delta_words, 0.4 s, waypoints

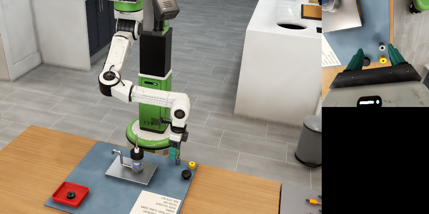R 85 985 1278, -6 100 2, 29 0 96, 69. Base. Camera 1078, 1 51 86, 100 -2 0

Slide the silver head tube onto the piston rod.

R right 17 down 26 away 19 tipnear 1 ccw 1 tipright 3
